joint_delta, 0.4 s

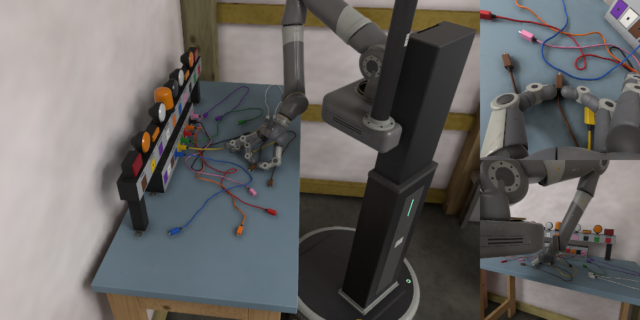R joints -2 60 19 139 -49 -46 61, 286 332 861, -10 77 -63, 96 25 15, 6, tips 0 -18 157, 30 118 163, 0 12 159, -30 118 162. Torso joints 860. Base. Camera -620 1118 1778, 63 -50 -60, -62 -78 0

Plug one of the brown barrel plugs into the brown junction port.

R505481509521532493493494t500510495i500487509m500486492r500489508 B500500500
